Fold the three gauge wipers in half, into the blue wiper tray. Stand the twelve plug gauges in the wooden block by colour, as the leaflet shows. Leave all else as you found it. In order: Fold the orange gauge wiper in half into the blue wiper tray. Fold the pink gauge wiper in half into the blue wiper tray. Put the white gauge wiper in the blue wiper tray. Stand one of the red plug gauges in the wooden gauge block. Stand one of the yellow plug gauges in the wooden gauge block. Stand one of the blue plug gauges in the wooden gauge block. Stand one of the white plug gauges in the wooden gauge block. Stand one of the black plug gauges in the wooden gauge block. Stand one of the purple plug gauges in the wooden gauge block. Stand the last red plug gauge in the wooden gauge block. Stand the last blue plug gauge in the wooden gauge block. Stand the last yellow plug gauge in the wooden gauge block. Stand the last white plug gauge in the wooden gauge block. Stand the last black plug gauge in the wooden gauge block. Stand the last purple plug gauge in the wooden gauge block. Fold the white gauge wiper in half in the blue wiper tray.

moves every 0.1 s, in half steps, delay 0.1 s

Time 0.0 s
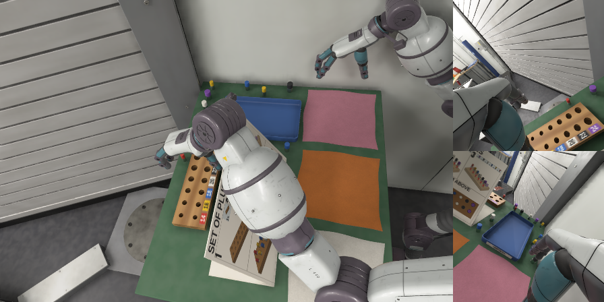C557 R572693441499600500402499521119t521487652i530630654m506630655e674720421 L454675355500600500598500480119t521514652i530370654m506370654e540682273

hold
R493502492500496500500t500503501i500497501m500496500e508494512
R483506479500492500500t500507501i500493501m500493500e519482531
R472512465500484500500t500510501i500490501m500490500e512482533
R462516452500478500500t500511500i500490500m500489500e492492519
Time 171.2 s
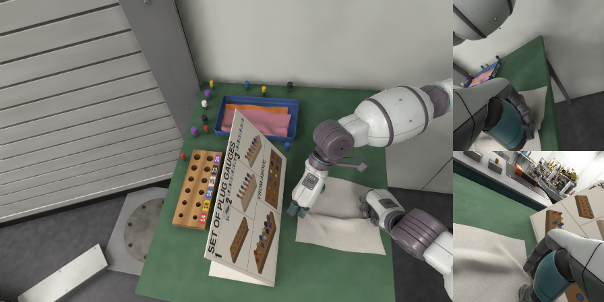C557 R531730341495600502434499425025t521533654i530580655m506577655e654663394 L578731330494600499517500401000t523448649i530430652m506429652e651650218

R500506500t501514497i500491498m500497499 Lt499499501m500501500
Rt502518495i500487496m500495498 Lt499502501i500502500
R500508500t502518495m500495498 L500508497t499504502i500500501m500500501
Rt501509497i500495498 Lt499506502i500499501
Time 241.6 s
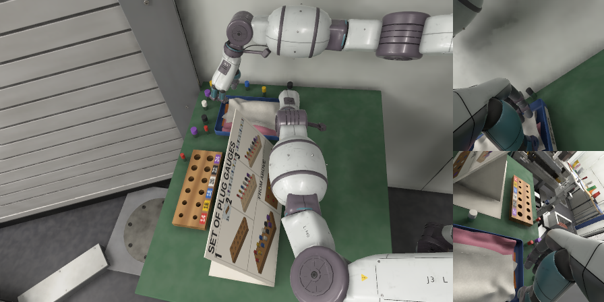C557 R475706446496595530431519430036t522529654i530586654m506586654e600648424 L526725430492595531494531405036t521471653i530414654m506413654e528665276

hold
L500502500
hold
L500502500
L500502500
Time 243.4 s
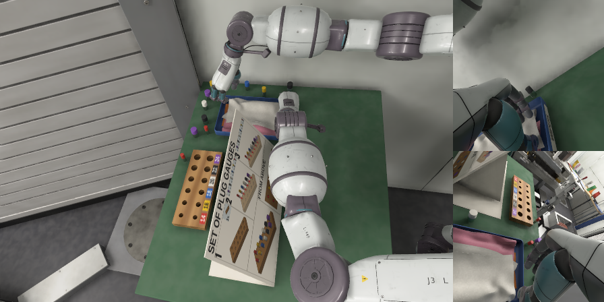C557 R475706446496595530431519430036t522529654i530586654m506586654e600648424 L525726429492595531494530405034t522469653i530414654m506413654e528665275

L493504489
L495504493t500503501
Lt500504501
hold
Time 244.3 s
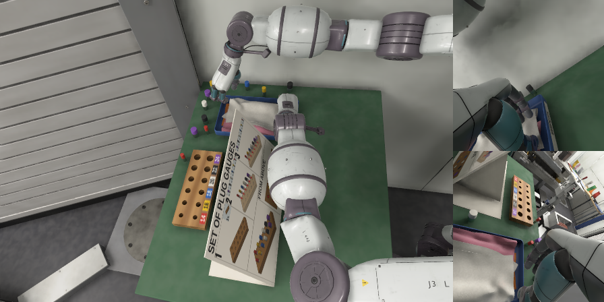C557 R475706446496595530431519430036t522529654i530586654m506586654e600648424 L525726427492595531494530405036t521470653i530414654m506413654e528665274

L495498496t500505501
L492500494t500503501
L489500491
L489500491t500501500
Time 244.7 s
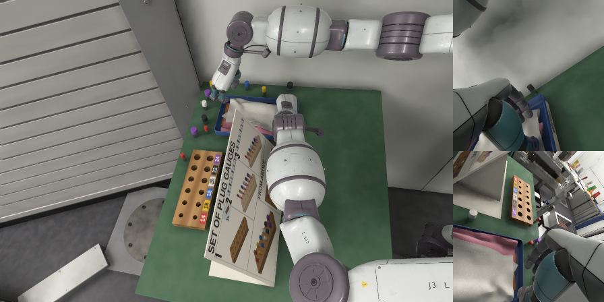C557 R475706446496595530431519430036t522529654i530586654m506586654e600648424 L523726426492595531494530405038t521473654i530414654m506413654e527664273

L489500491
hold
L496500499t499500500
hold
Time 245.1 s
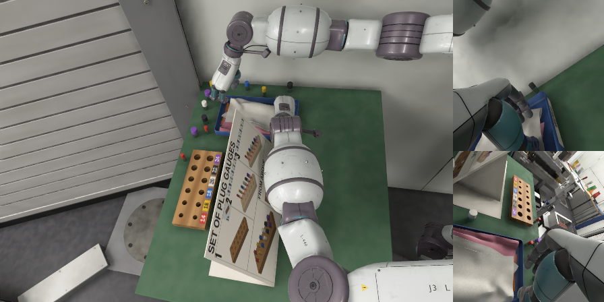C557 R475706446496595530431519430036t522529654i530586654m506586654e600648424 L522726425493595531494531405038t521472654i530414654m506413654e527663271

hold
Lt500499500
L502502501
L503502502t500499500
L507504508t500499500
L511502512
L514502514
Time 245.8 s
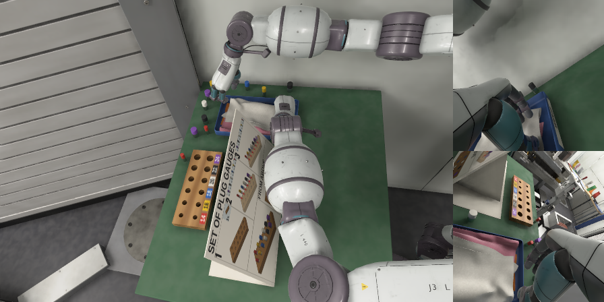C557 R475706446496595530431519430036t522529654i530586654m506586654e600648424 L522726426492595531494531405037t521471654i530414654m506413654e527664272

L513502516
L512504517t500499499
L512502517
L510502516
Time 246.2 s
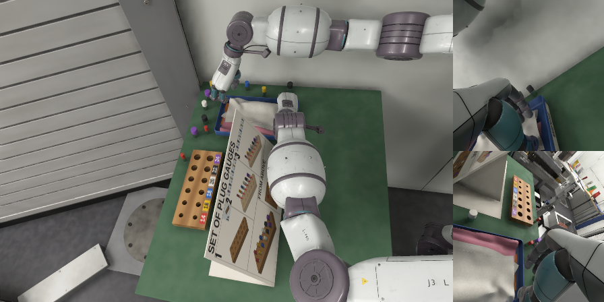C557 R475706446496595530431519430036t522529654i530586654m506586654e600648424 L525726429492595531494530405036t521470653i530414654m506413654e528665275

L507502513t501500500
L504502508
hold
L500500500t501501501
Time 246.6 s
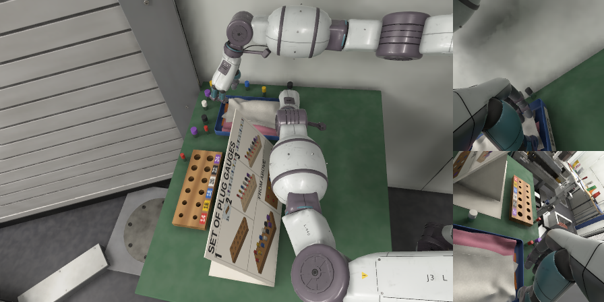C557 R475706446496595530431519430036t522529654i530586654m506586654e600648424 L526726431493595531494530405035t521469653i530414654m506413654e529666278

hold
hold
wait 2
L500490500
L500478500t501502500
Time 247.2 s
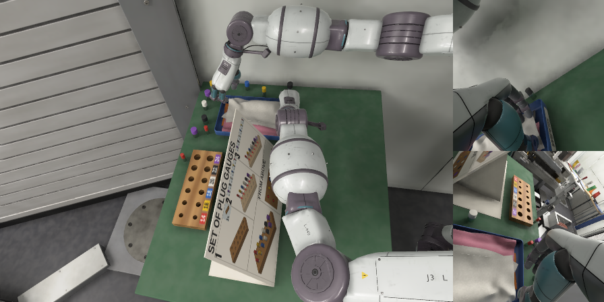C557 R475706446496595530431519430036t522529654i530586654m506586654e600648424 L526726431493595531494530405035t521470653i530414654m506413654e529666277

L500462500498500499500t501501500
L502454501497498500500t500501500
L503444505493498502500t499499500
L508444506488496503500e484468520
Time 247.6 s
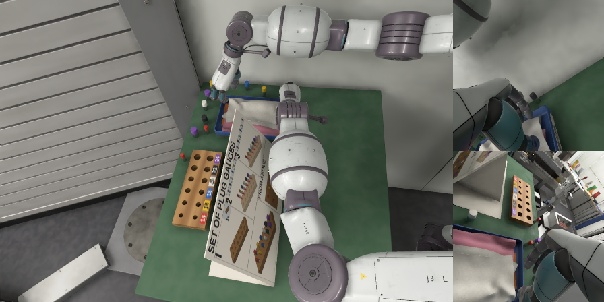C557 R475706446496595530431519430036t522529654i530586654m506586654e600648424 L527718431492595530494529405037t522471653i530414654m506413654e528664277

L508444509485496503500
L508454506485496503500
L506466505489498504500
L505474504493498502500
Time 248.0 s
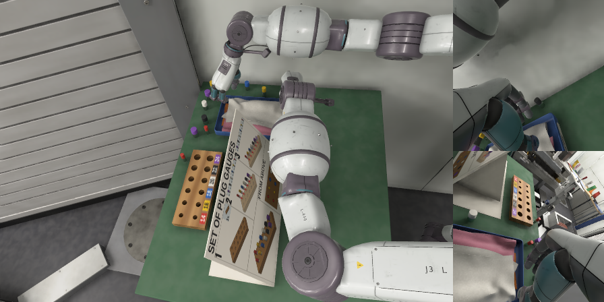C557 R475706446496595530431519430036t522529654i530586654m506586654e600648424 L528708432489597520496520402036t521470653i530414654m506413654e525657282

hold
L500496500497500500500
hold
hold
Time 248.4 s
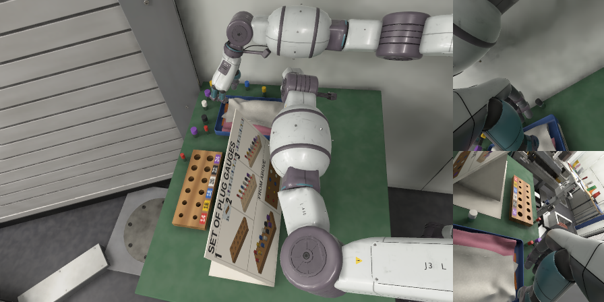C557 R475706446496595530431519430036t522529654i530586654m506586654e600648424 L528705433488598517497517401036t521470653i530414654m506413654e524655284

hold
L500500500
Re497514488
Re495520478
Re494522475
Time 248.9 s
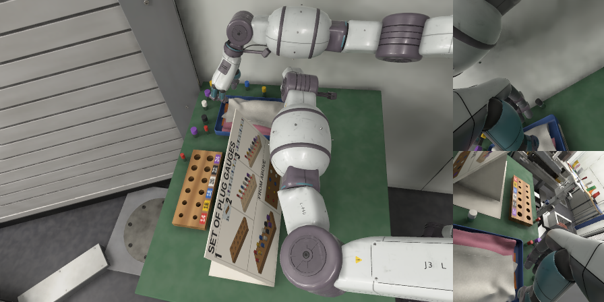C557 R475706446496595530431519430036t522529654i530586654m506586654e600649423 L529705433488598517497517401036t521470653i530414654m506413654e524655284

hold
hold
hold
hold
R501496498 L502494484
